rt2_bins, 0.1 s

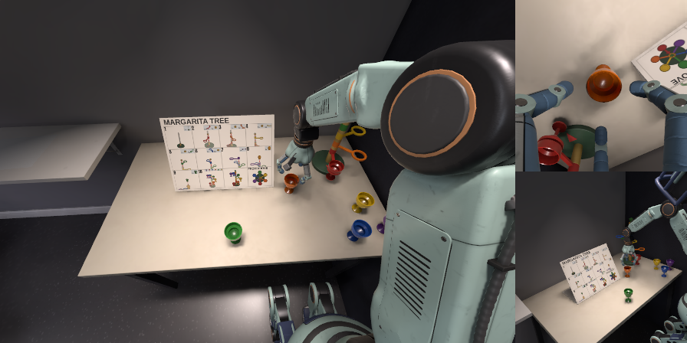R 469 37 129, 1 -1 -100, 93 36 0, 78, tips 0 -47 147, 41 24 146, -41 23 146. Base. Camera 56 205 665, 62 -4 -79, -6 -100 0

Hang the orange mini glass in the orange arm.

0 128 129 128 128 128 128 114 128 128 128 128 128 128 128 128 128 128 128 128
